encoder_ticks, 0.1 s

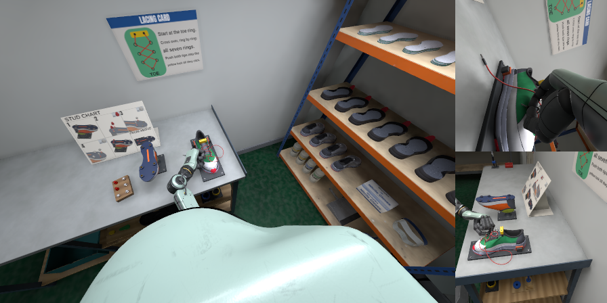R joints -4 -3 106 -59 -60 26, 591 -149 82, 16 -69 -71, 87 -25 43, 0, tips 23 47 128, 25 65 131, 8 53 81, -13 48 73. Torso joints 712. Base. Camera 94 -35 822, 51 -28 -81, -48 -88 0
2001,2019,3259,1374,1369,2340,0,23,47,128,25,65,131,8,53,81,-13,48,73,712,0,0,2048

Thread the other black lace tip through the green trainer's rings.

2021,2009,3291,1444,1390,2307,0,26,67,117,30,44,117,8,53,78,-13,49,70,712,0,0,2048
